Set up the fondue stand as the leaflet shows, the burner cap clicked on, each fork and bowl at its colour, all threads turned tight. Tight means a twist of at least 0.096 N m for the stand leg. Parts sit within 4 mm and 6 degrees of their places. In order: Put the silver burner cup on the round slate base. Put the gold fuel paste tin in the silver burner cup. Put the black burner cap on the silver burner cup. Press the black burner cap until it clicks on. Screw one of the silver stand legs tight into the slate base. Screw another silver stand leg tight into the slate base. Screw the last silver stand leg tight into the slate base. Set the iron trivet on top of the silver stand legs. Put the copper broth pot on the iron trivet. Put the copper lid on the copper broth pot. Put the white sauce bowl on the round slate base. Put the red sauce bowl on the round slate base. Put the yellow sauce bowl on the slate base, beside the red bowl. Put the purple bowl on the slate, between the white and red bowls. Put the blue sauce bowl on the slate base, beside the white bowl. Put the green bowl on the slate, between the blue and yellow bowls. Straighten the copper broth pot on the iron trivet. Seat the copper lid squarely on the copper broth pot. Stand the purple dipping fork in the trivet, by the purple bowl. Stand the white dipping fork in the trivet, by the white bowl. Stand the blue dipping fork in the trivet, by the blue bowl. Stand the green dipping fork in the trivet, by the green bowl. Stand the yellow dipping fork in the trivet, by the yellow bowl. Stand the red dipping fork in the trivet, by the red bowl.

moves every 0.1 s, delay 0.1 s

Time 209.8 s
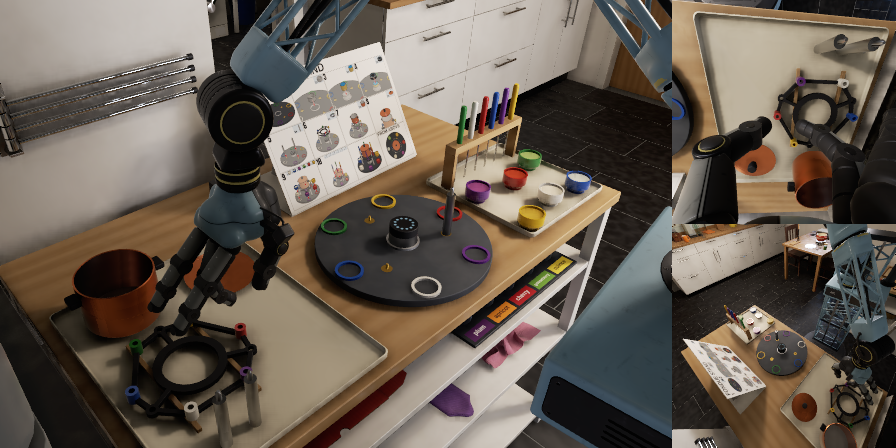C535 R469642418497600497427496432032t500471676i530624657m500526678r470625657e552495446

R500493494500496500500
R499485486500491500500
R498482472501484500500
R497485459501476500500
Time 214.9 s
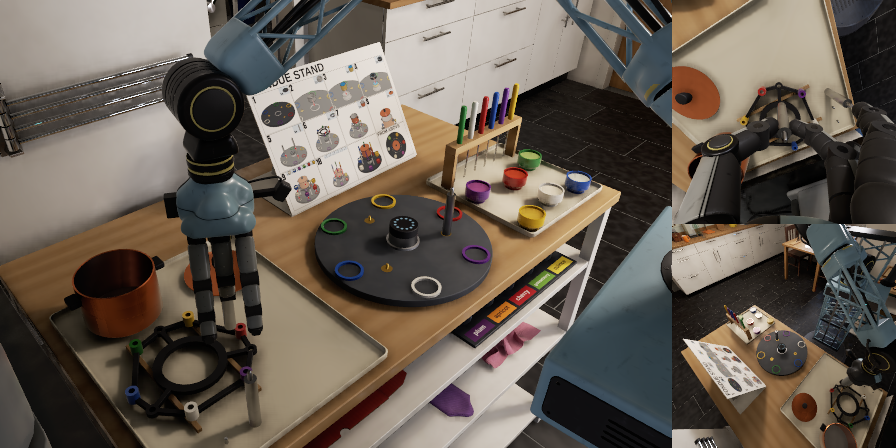C535 R463636421501600496527496404011t500481675i530595676m500516677r470602674e555509460

R508494562501491500500
R513495561501491500500e531510522
R517496560500491500500
R522497560500491500500
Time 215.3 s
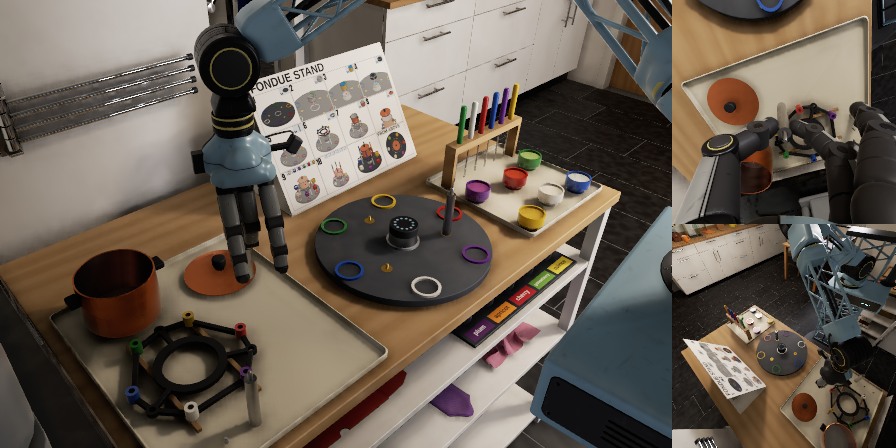C535 R469634448502600496540495409011t500481675i530594676m500516677r470602674e569513469

R526498557501490501500
R531499554501490500500e537505515
R535500552501491500500e538507514
R538502550501491500500e540505512
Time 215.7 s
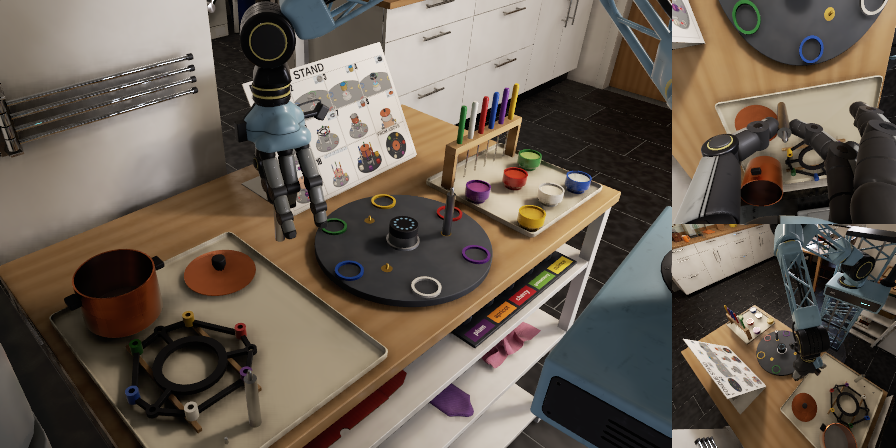C535 R482633472502600496554496416011t500481675i530594676m500516677r470602674e586516476

R541502547501491500500e540505510
R544503544501491500500e541504508
R546504543500491500500e541505506
R546506541500491500500e540506505
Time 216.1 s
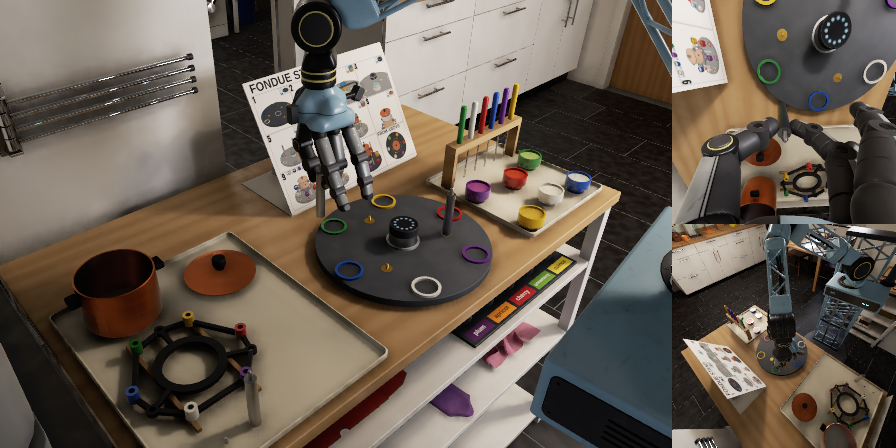C535 R502635492502600497565496424011t500481675i530594676m500516677r470602674e604518480

R546508539501492500500t500519492m500471486r500506496e538507504
R542512534501493500500e533509504
R535515528501494500500e526511504
R521517517
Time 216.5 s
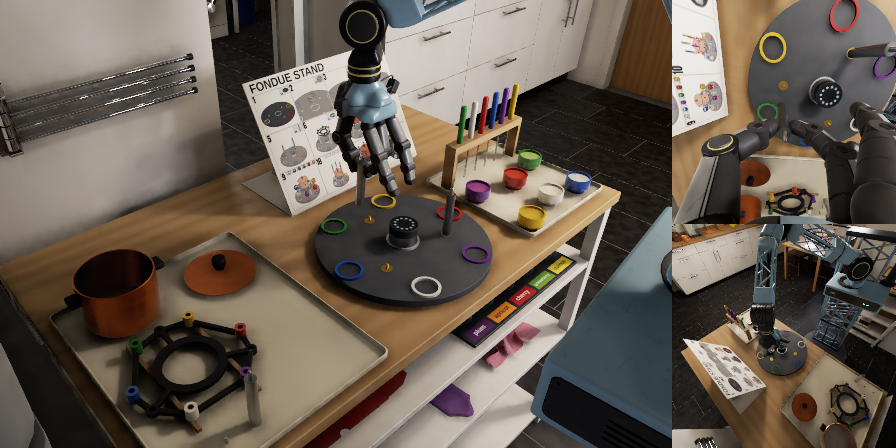C535 R520640507502600497573496432011t500481675i530594676m500516677r470603674e619522482

R508517507500499499500
R501513500500499499500
R500507499
hold
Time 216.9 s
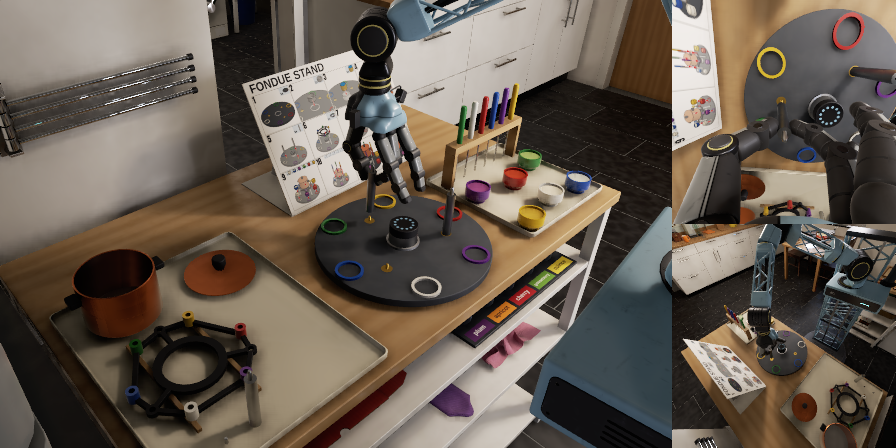C535 R522646509503600497575496433011t500481675i530594676m500516677r470603674e620525483

hold
hold
hold
hold
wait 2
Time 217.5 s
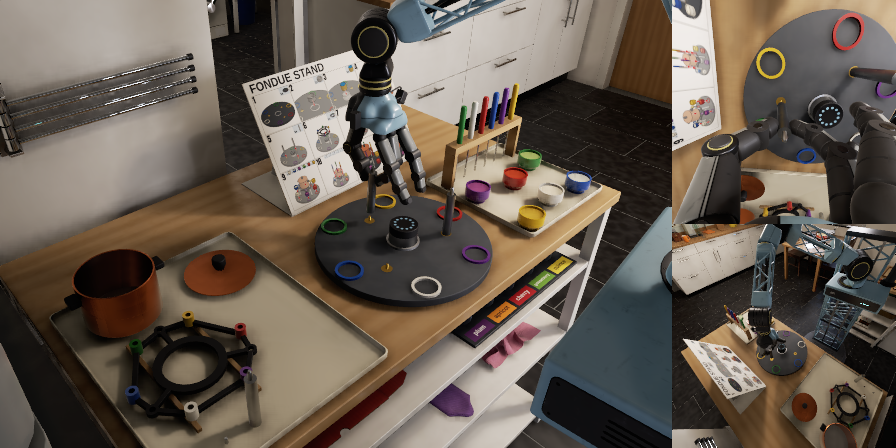C535 R522646509503600497574496433011t500481675i530594676m500516677r470603674e620525483

R500505501
R500510501
R500511501
R500509500
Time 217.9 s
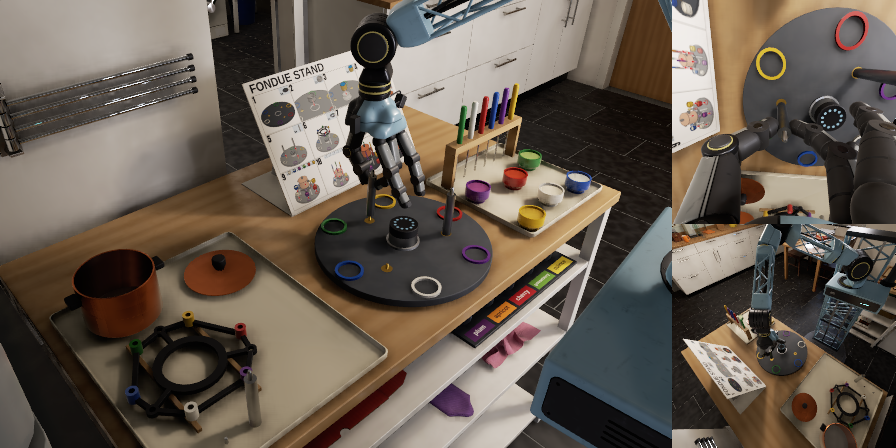C535 R522649509503600497575496433011t500481675i530594676m500516677r470603674e619527484

R500507499
R500505499
hold
hold
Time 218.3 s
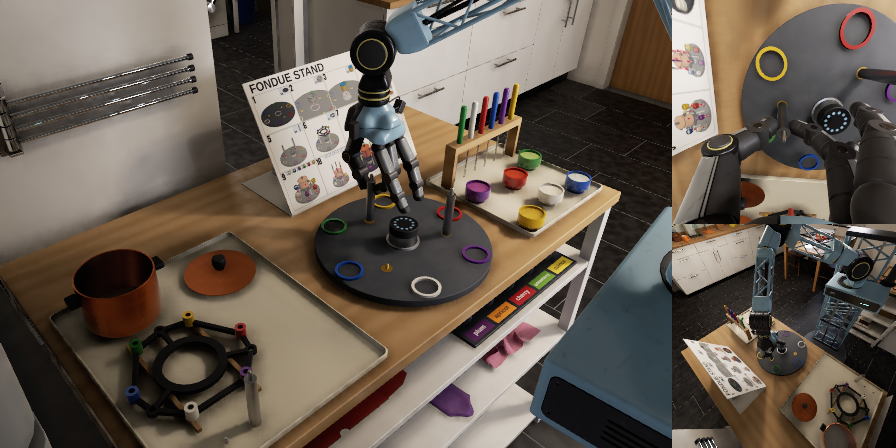C535 R522651509503600498574496433011t500481675i530594676m500515677r470603674e618528484

R501502499500519500500t500519492m500473487e499498499
R501502499500537500500
R501502499499544500500t500518492m500474487
R501502499499544500500e494487495
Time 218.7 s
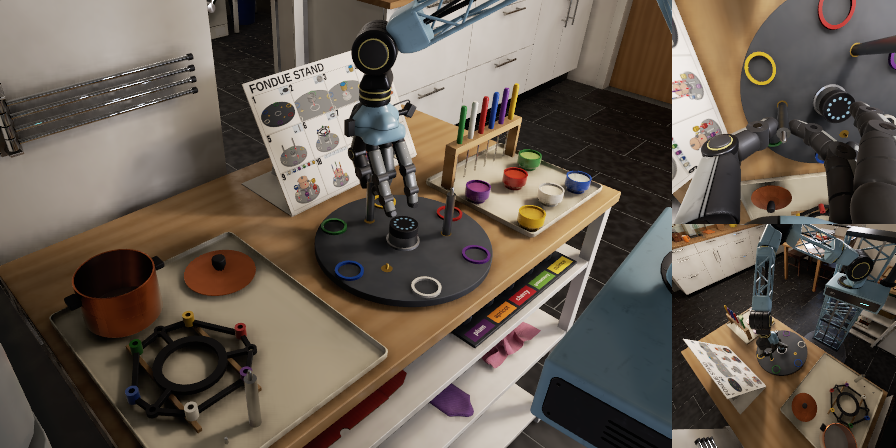C535 R522651509501600497539496408011t500481675i530594676m500515677r470603674e616524483

R501502499499544500500
R501501498499545500500t500519492m500473487e492486494
R500501498500545499500
R500502499500544499500e488485493
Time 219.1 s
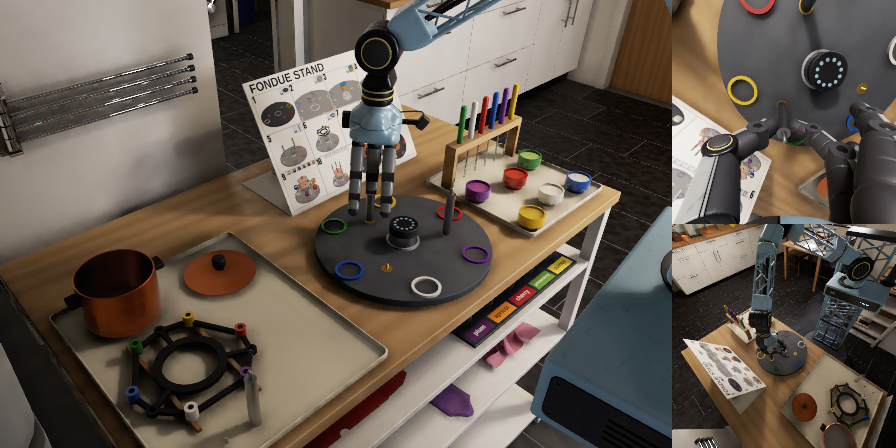C535 R522651509499600497473497404011t500481675i530594676m500515677r470603674e613517480

R500502499499544500500
R500501499499544500500
R500502499500544500500
R500502499500544500500e484484489
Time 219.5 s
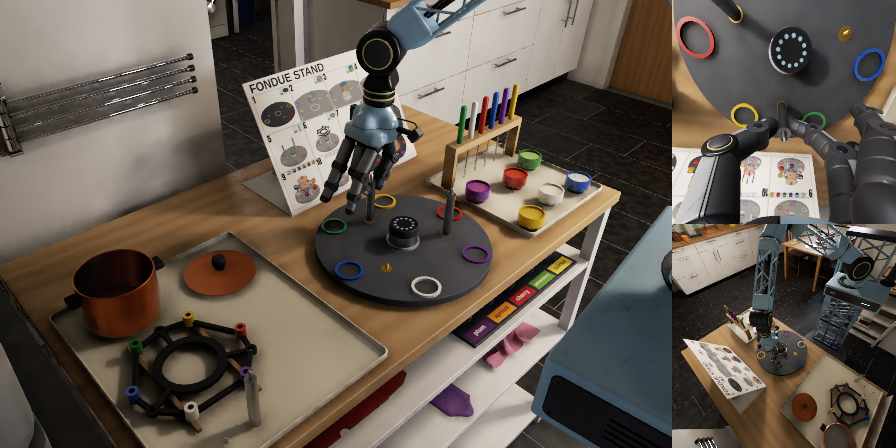C535 R522651509497600498420496441011t500481675i530594676m500515677r470603674e606510476

R500501499499544500500
R500501500499545500500
R500502500500546500500e478485488
R500502500500546500500
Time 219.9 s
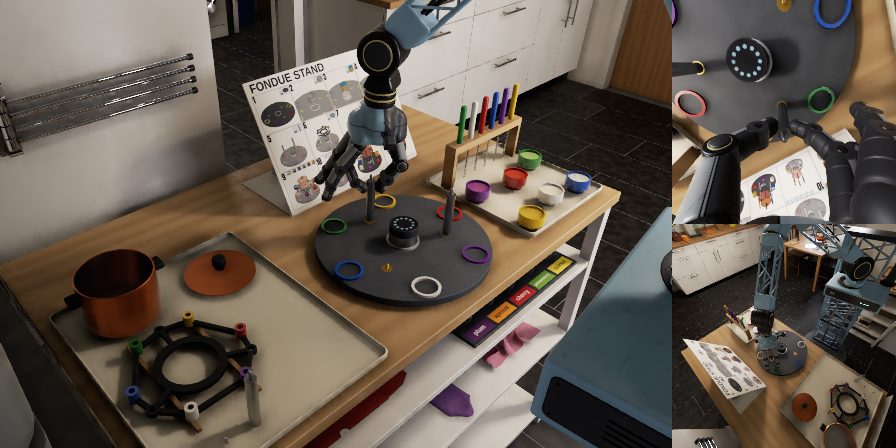C535 R522651509496600501400496504011t500481675i530594676m500515677r470603674e599503471

R500502500499546500500
R500502500499546500500
R500502500500547500500e474489486
R500502501500547500500
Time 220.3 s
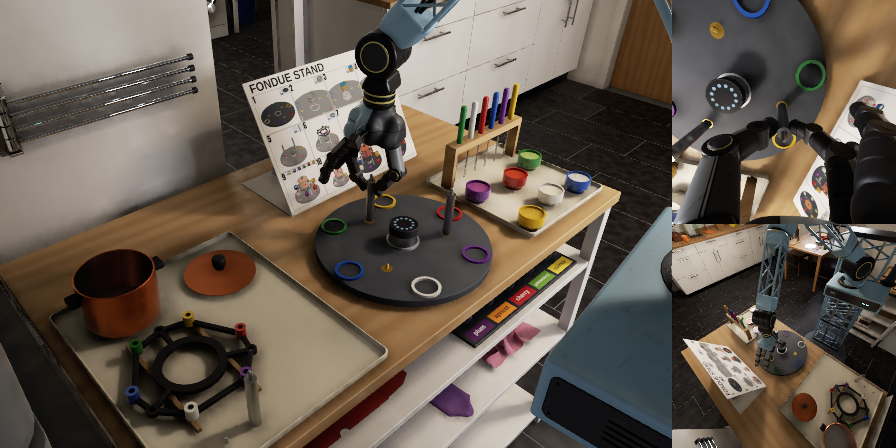C535 R521651509497600503427496568011t500481675i530594676m500515677r470603674e588497464

R501502501500548499500
R501502501500549499500
R501502501500550500500e474495486
R502502501500551500500
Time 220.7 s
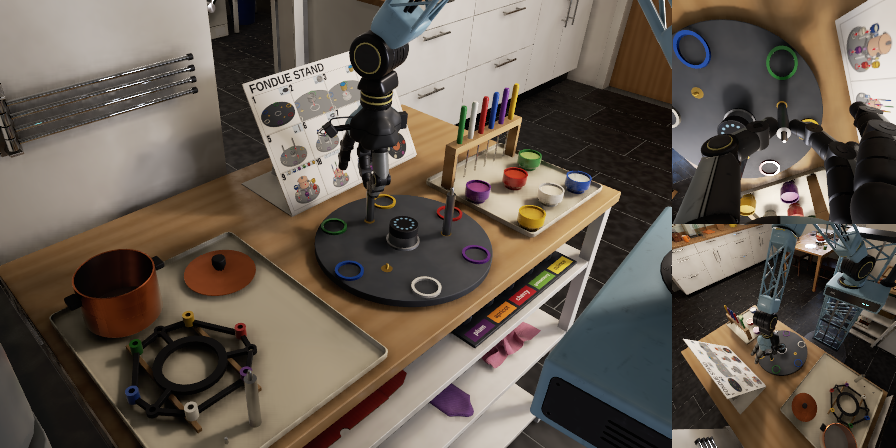C535 R521651509499600504491496600011t500481675i530594676m500515677r470603674e576493458

R502502501500552500500
R502502501500553500500
R503502501500553500500e475500488
R503502501499553499500
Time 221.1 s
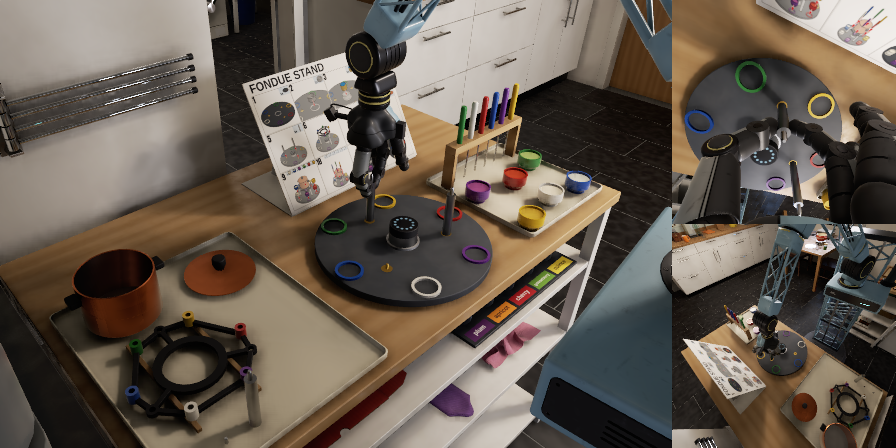C535 R521651509502600503565496576011t500481675i530594676m500515677r470603674e565492452

R503502501499554499500
R503502500500554499500
R504502500501554499500e478504488
R504502500500555499500
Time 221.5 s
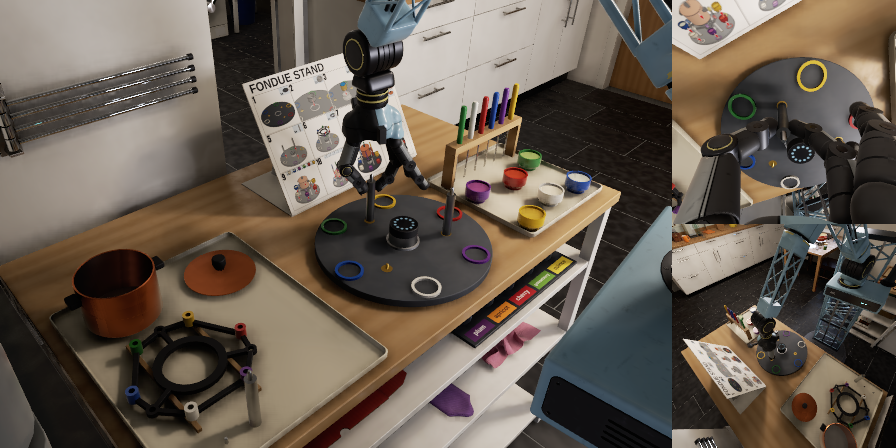C535 R522651509504600500600496505011t500480675i530594676m500515677r470603674e555493446

R504502500500555500500
R503502500500555500500
R503502500500555499500
R503502500500542499500
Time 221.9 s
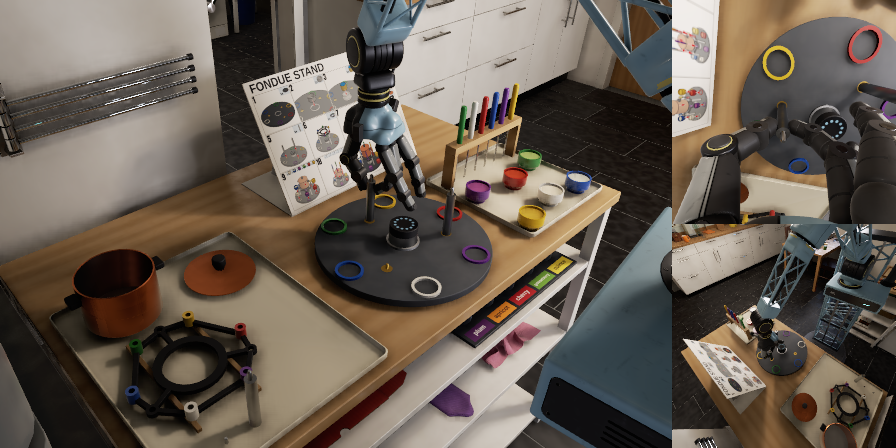C535 R522651509502600497571497430011t500480675i530594676m500515676r470603674e546495441

R503502500500520499500
hold
R503502500500501500500
Re504500503
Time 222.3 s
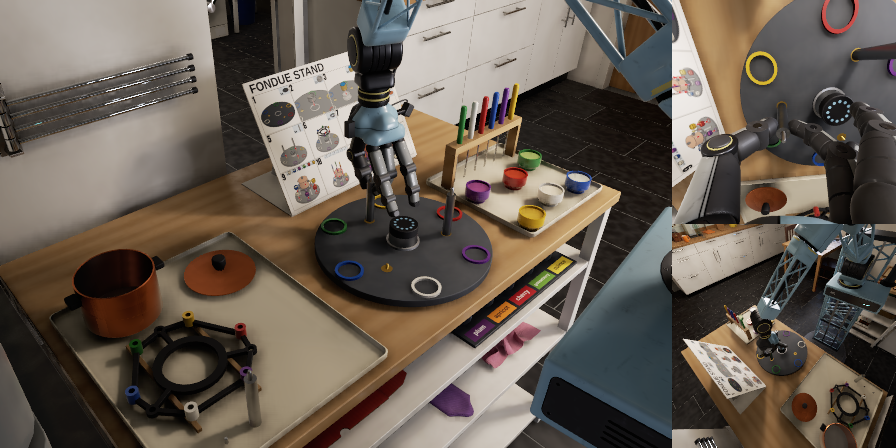C535 R522651509502600497557497418011t500480675i530594676m500515677r470603674e543495439

hold
hold
hold
Rt500510496m500486494r500503498
Rt500501500m500499500r500501500e494502498
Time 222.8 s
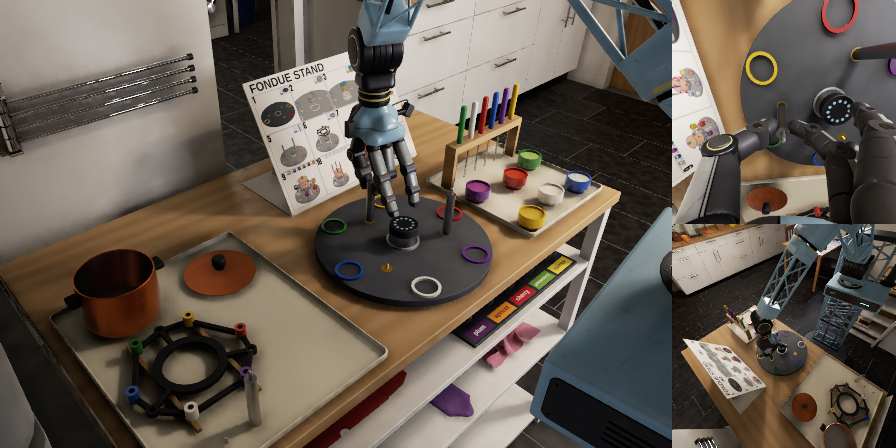C535 R522651509502600497557497418011t500480675i530594676m500515677r470603674e544495440

R503502500500499499500t500499500m500501500
R503502500500495499500e495503498
R502502500500477500500t500500499m500501500
R501501500500458501500t500499500i500502499m500502500
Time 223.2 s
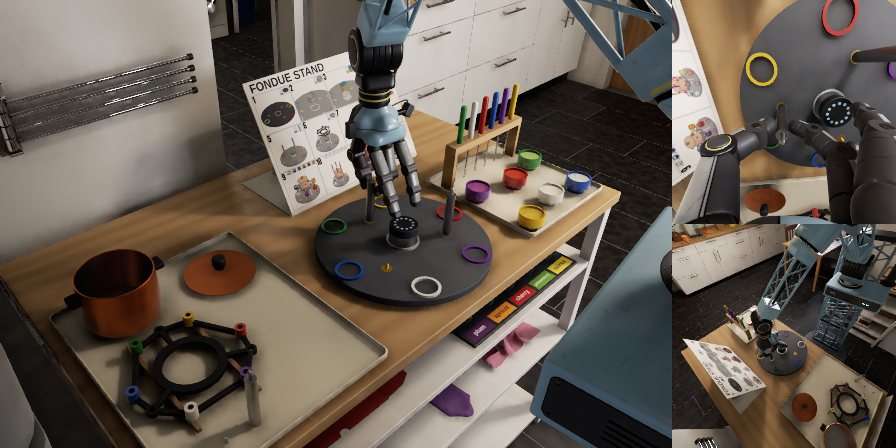C535 R522652509503600497563496423015t500478676i530594676m500516677r470603673e543496439

R500500500500449501500t500497499i500506497m500505500r500503498
R499500500500447501500t500497499
R499500499500447501500i500504498r500502499
R499499500500448502500r500502499
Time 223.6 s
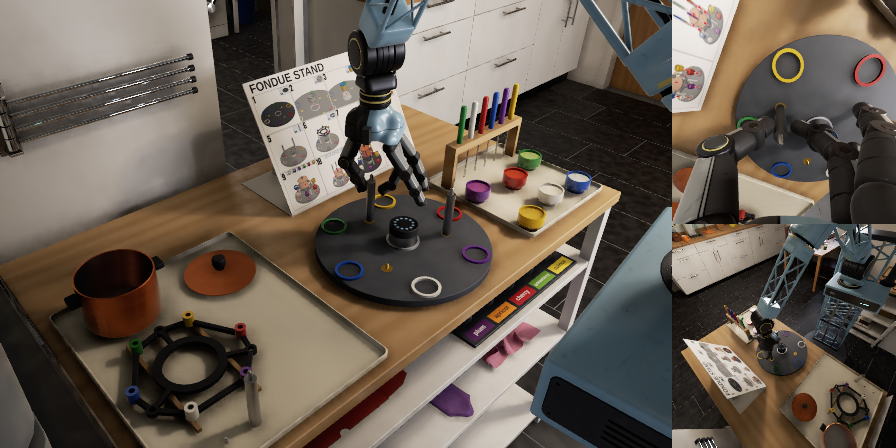C535 R522652509502600500599498488023t500474675i530599674m500520677r470605672e552493444

R499499500500449502500r500500501e528497517
R499499500499449501500t500501501i500507496r500505496
R499500500499448501500i500514491m500502501r500509493
R499500500499447501500t500500501i500519488r500515489
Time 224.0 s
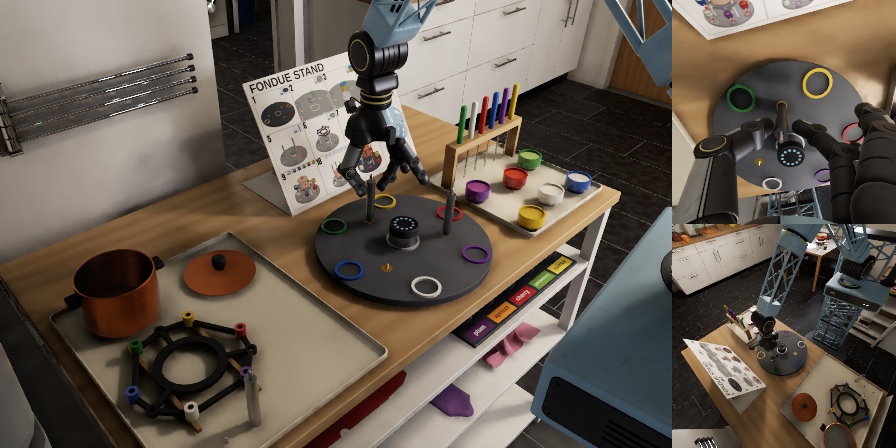C535 R522652509501600500578499562024t500474675i530603672m500521677r470608670e563493451

R499500500500447501500i500517488m500502501r500513490
R499500499500448501500i500512491r500509492e526504516
R499500499500449500500r500504496
R500500500500449500500i500504497r500505496
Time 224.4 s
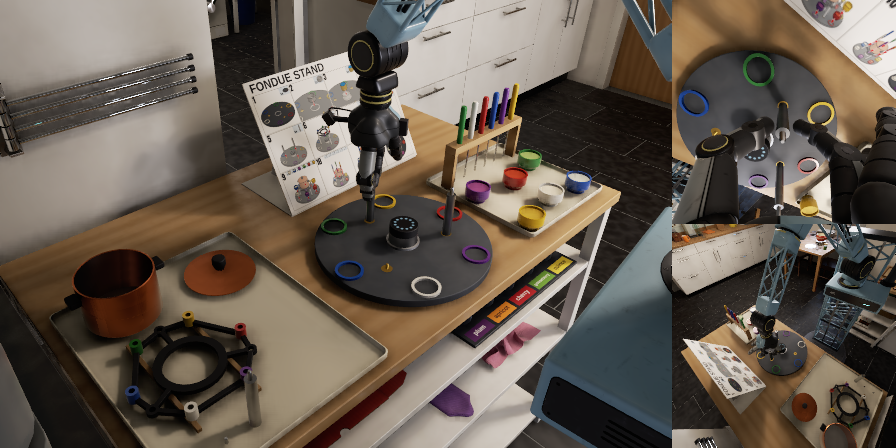C535 R521652509500600500509500600025t500474676i530622659m500523678r470620661e574494457

R500500499500449500500r500503497
R500500498500450500500r500503497e525508516
R500500499500450500500m500501500r500505496
R501500500500451500500r500503497
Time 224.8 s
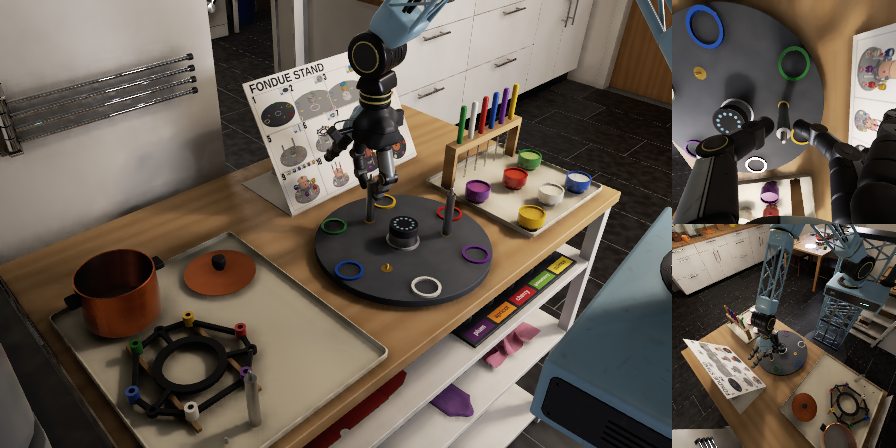C535 R521652509500600501436500577025t500474676i530625657m500523678r470619662e584497464

R500500499500451500500
R500500498500452500500r500505496
R500500499500452500500r500503497
R501500500500453500500r500506495e523514514
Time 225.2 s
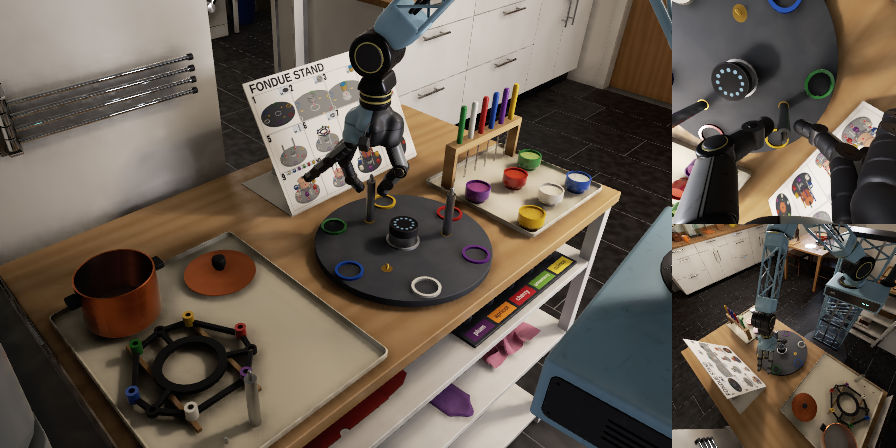C535 R522652509500600501401500513026t500474676i530625657m500524678r470620661e592501469

R500500500500454500500r500505496
R501500500500455500500
R501500500500455500500
R501500499500455500500e520515511
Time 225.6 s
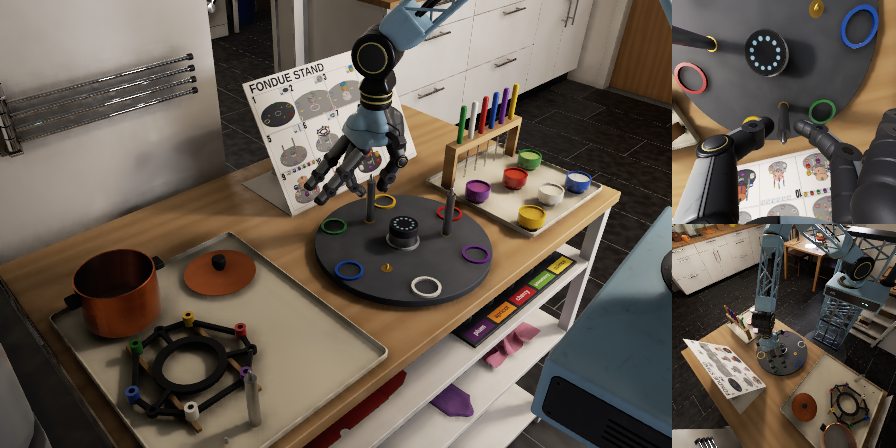C535 R522652509500600500416500445026t500474676i530625657m500524678r470624658e601507474

R501500500500455500500
R500500500500456500500
R499500500500456500500e517515509
R500500500500456500500
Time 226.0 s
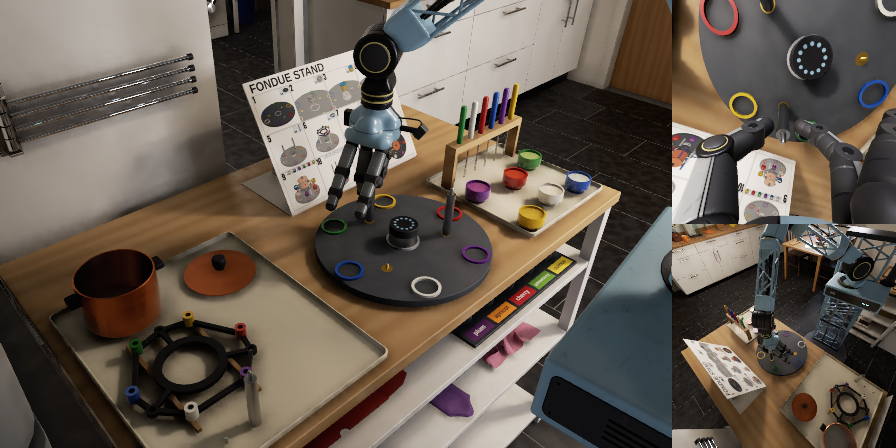C535 R522652508500600500470500405026t500474676i530625657m500524678r470625657e609514478

R502500501500457501500
R500500501501457501500e515515508
R500500500501457500500
R500500500500458500500
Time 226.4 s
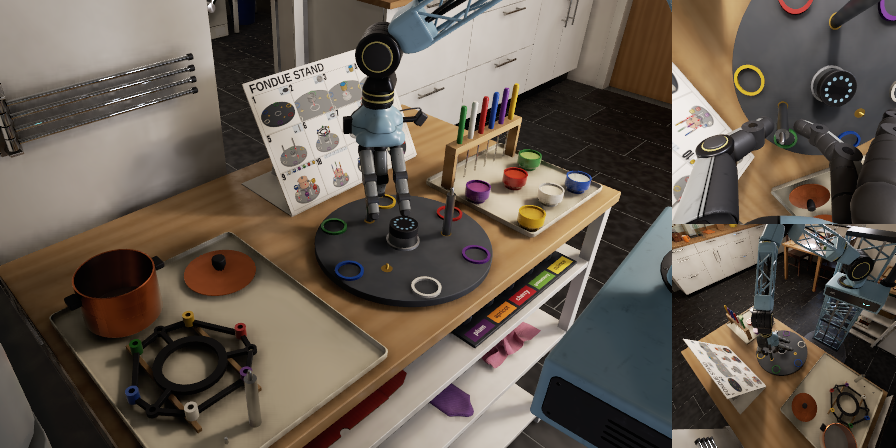C535 R522652509500600500536500407026t500474676i530625657m500524678r470625657e615520481

R500500501500460500500e511515506
R500500501501474500500
hold
hold
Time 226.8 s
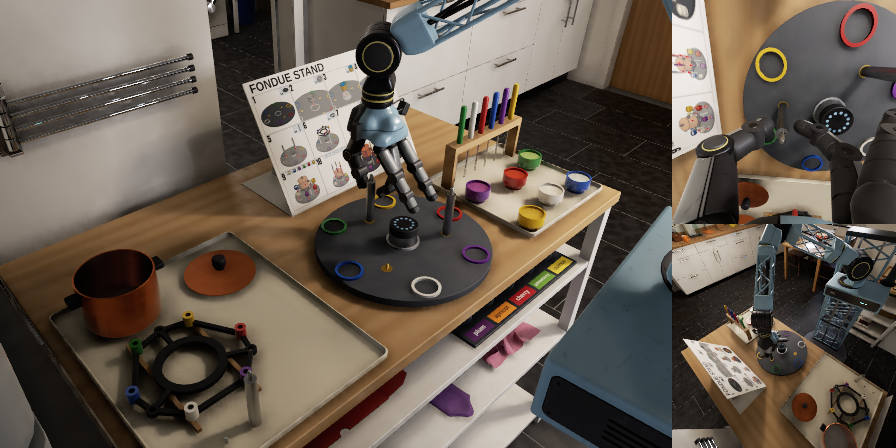C535 R523652509500600500575500433026t500474676i530625657m500524678r470625657e618524483

R500500499
Rt500502500m500499500
Rt500505500m500496500
hold
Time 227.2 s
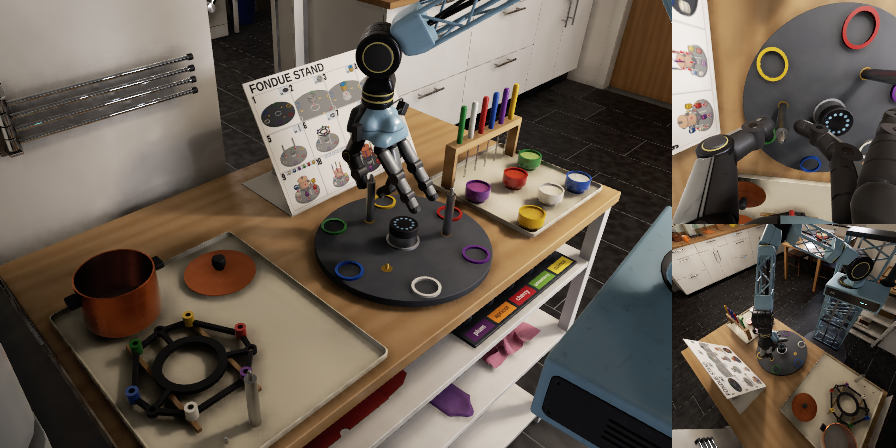C535 R522652509500600500574500433025t500475676i530625657m500523678r470625657e618524483

Rt500505500m500496500
Rt500500499m500496500
Rt500499500m500496500
R500500500500503500500t500503499m500498499
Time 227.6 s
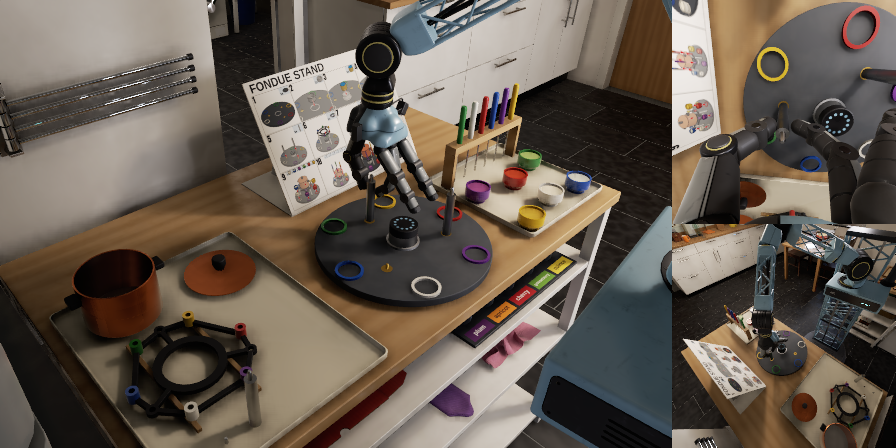C535 R522652509500600500574500433018t500478676i530625657m500519678r470625657e618524483

R500500500499517500500t500511497i500498502m500487495r500496503
R500500499499533500500t500521492i500494505m500474487r500493506e493490496
R500500498500541500500t500526488i500491508m500465481r500493506
R500499499500543500500t500524489i500491507m500467482r500492506e488485493
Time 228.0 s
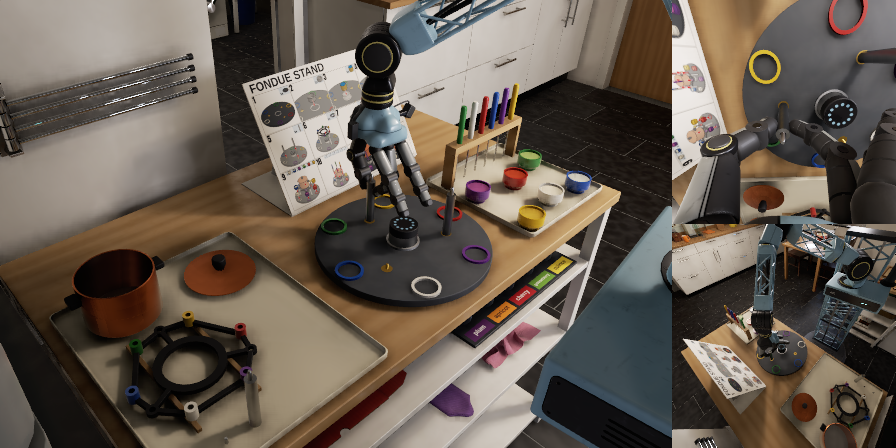C535 R522652509500600500548500412012t500480675i530621660m500515677r470620660e615520481

R500499499499544500500t500523490i500492506m500469484r500492506
R500499499499544500500t500522490i500492506m500471485r500492506e487486493
R500499499500543500500t500521491i500492505m500471486r500492505
R500499499500543500500i500492505m500472486r500492505
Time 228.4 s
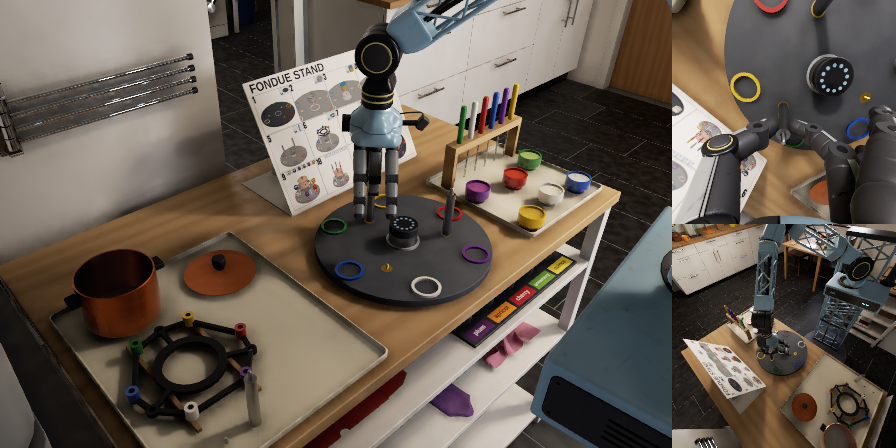C535 R522652509500600500483500402011t500481675i530612668m500515677r470612667e609514478

R499499499499544500500t500520491i500495503r500492505e485486491
R499499499499545499500i500494503r500492505
R500499500500546499500t500520492i500494503m500473487r500492504e483487491
R499499500500545500500t500519492r500495502
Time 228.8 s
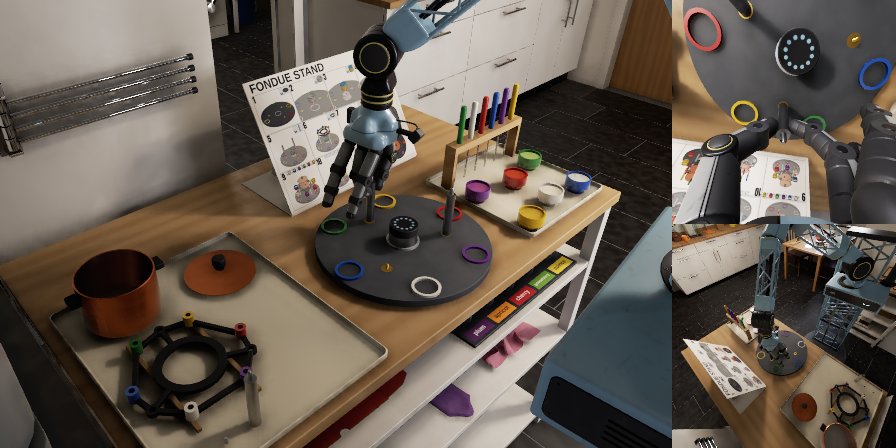C535 R522652509500600500425500434011t500481675i530603672m500515677r470602673e601508474

R500499500500545500500i500495502r500497501
R500500500500546500500i500495502r500496501
R500500500500547500500t500518492i500495502m500474487
R500500501499548500500e482490489
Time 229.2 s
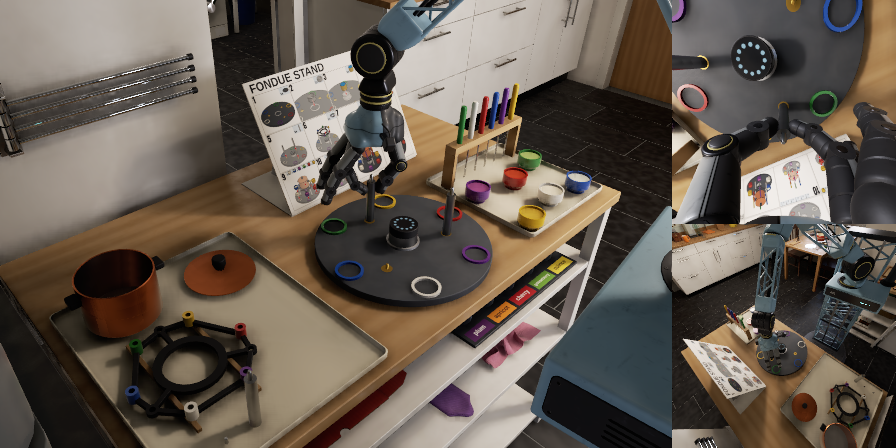C535 R522652509500600500400500499011t500481675i530597675m500516677r470596675e593501469

R500500501499549500500
R500500501500549500500
R501500501500549499500e479491488
R501500501500549499500
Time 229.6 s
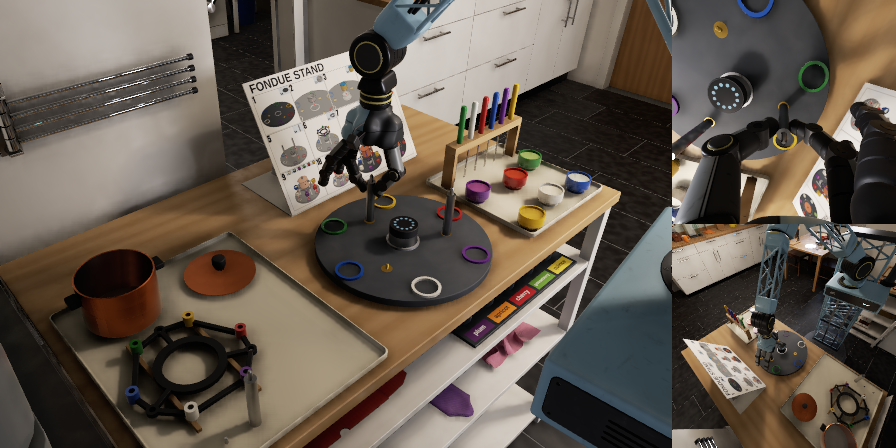C535 R521652509500600500426500567011t500481675i530595676m500516677r470594676e584497464

R502500501500550500500
R502500501500551500500
R502500501500551500500e480495487
R503500501500551500500
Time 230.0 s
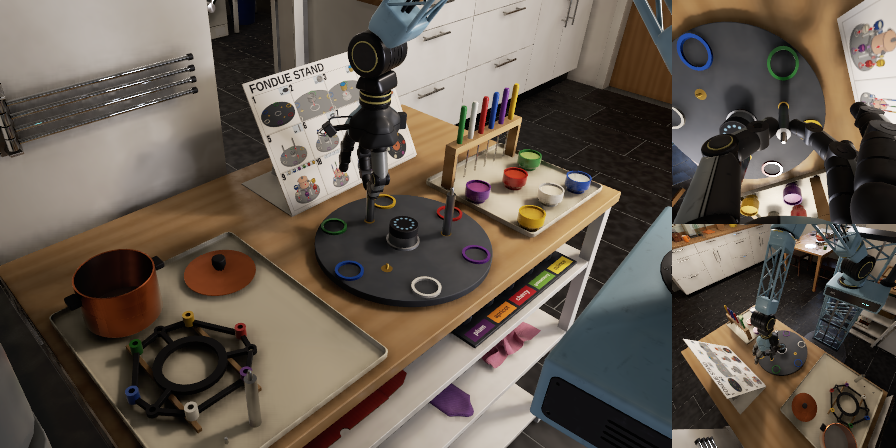C535 R521652509500600500494500600011t500481675i530595676m500516677r470594676e574494458

R503500501500552500500
R503500501499554499500
R503500501499554499500
R504500500500554500500e479498486
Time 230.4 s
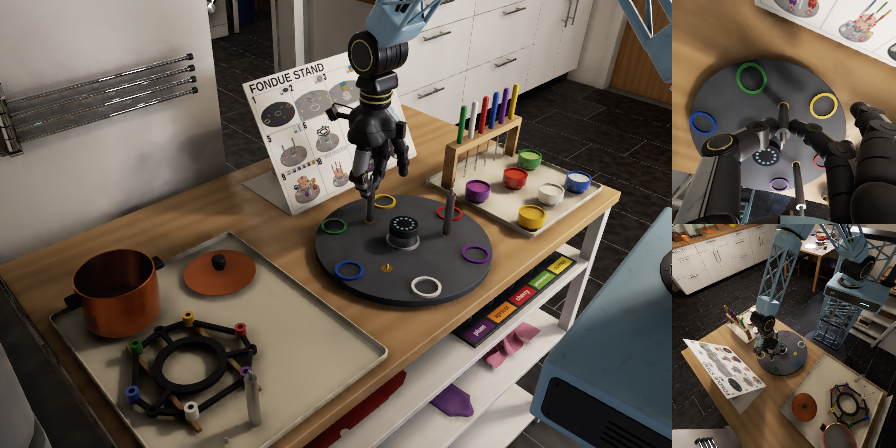C535 R521652509500600500568500573011t500481675i530595676m500515677r470594676e563493451

R504500500501554500500t500520491m500473487e479498486
R504500500500554499500e477499485
R503500499500554499500e476501485
R503500499500554499500
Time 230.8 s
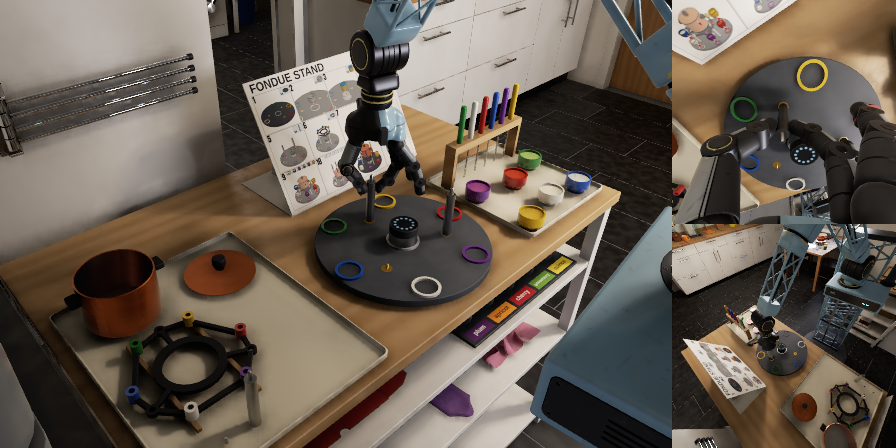C535 R522652509500600500600500500011t500480675i530595676m500515677r470594676e554493445

R503500499500553500500
R503500499500552500500
R503500499500547499500
R503500500500527499500
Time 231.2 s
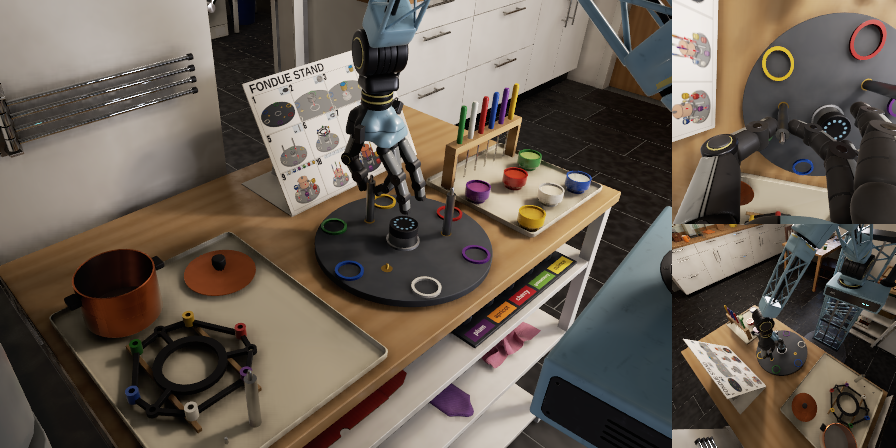C535 R522652509499600500569500428011t500480675i530595676m500515677r470594676e544494438

R503500500500508499500
R503500500500501500500m500474488
hold
hold
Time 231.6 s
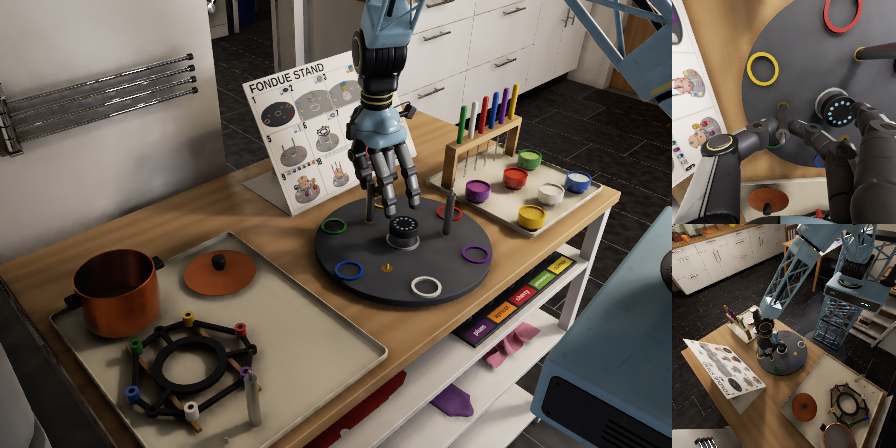C535 R522652509500600500556500417011t500480675i530595676m500515677r470594676e542495438

Rt500514495m500482492
Rt500504499m500494498
R503500500500498499500t500499500m500501500
R503500500500494499500
R502501500500476500500t500499500m500501500e514497509
R500501500500457500500m500501500
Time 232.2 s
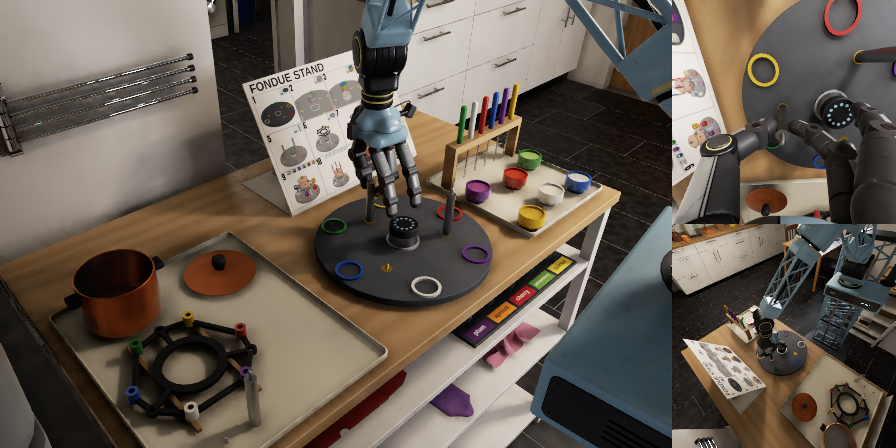C535 R522652509500600500563500422015t500478676i530595676m500516677r470594676e545494439

R500500500499448500500t500497499i500502499m500504500r500502499
R499500499499446500500t500497499m500504500
R499500499500445500500t500497499e526497517
R500499500500445500500
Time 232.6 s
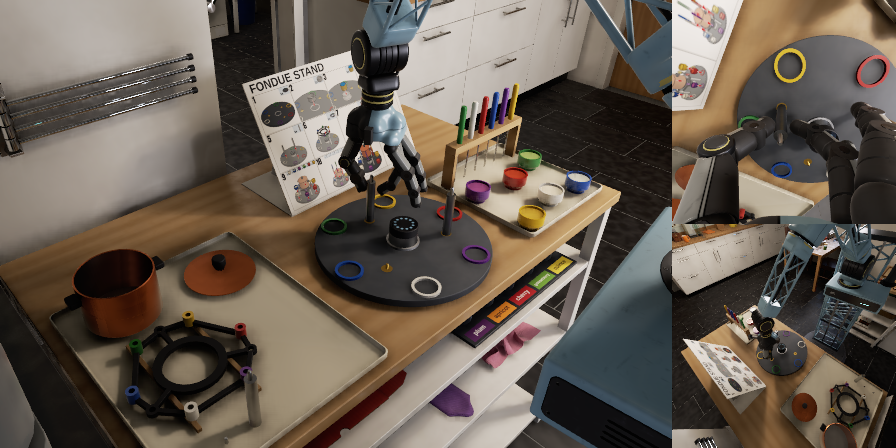C535 R522652509500600500599500490021t500475676i530596675m500519677r470596675e555493446

R499499500500446500500t500499500
R498500500499447501500t500501500
R499500500499447500500i500505497m500501500r500506498
R500500500500446500500i500515492m500502500r500517491e525503516
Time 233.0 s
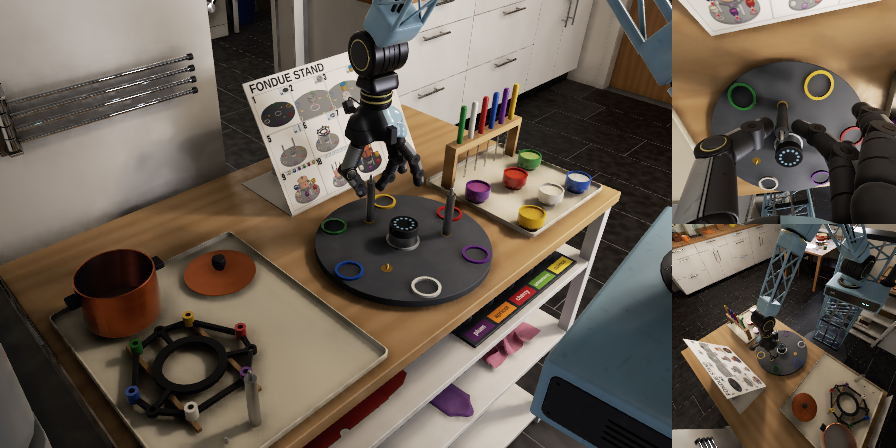C535 R522652509500600500575500566023t500474675i530597675m500520677r470596675e564493452

R499500499500447501500i500517490m500503501r500520488
R499500499500448501500i500516490r500518488
R499500500500448500500t500500501i500514490r500513490
R499500499500449500500i500511492r500509493
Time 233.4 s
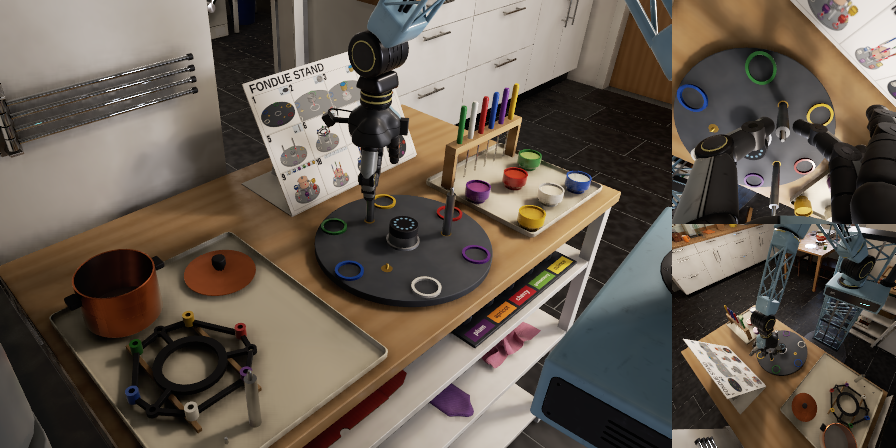C535 R522652509500600501503499600025t500475675i530615665m500523678r470617663e575494458

R500500499499449500500i500507494e525508516
R500500499500450500500i500503497
R500500499500451500500r500501499
R500500498500451500500e524510515
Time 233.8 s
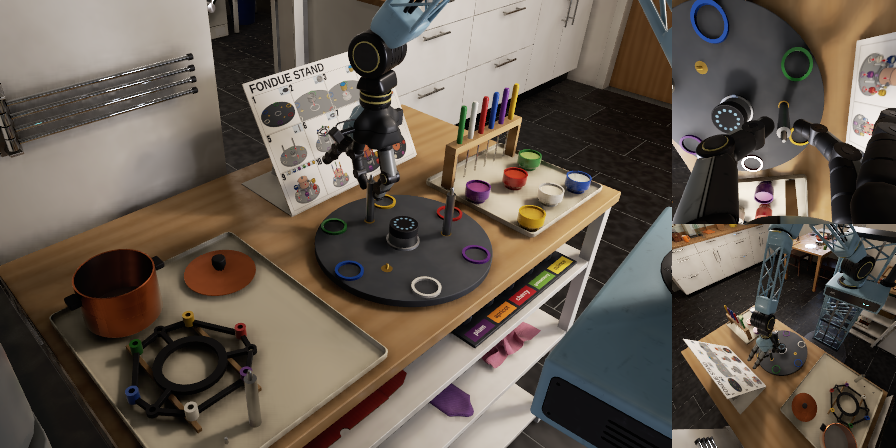C535 R522652509500600501432500573025t500475676i530621660m500523678r470624657e584498464

R501500499500451500500i500503497
R501499500500452500500
R500500499500453500500i500503497
R500500499500453500500i500503497e522514513
